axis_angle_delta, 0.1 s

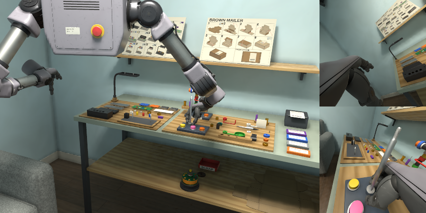R 391 -427 829, -16 28 -95, 85 53 2, 30, tips 15 24 124, 22 69 126, 5 69 126, -11 40 65, -27 38 59. L 339 310 1030, 50 0 -86, -86 0 -50, 96, tips 15 12 123, 26 -105 124, 5 -106 125, -16 -106 122, -40 -102 103. Base. Camera -1063 -324 1377, 95 5 -30, 6 -100 2

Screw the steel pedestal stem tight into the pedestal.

right position: 0.0 0.2 0.2; rotation: 0.03 -0.02 1.00 21.3; gripper: 2.9; thumb: -0.1 0.0 0.0; index: 0.0 0.0 0.0; middle: 0.0 0.0 0.0; ring: 0.0 0.0 -0.1; little: 0.0 0.0 0.0
left position: 0.0 0.0 0.0; thumb: 0.0 0.0 0.0; middle: 0.0 0.0 0.0; little: 0.0 0.0 0.0
base: 0.0 0.0 0.0
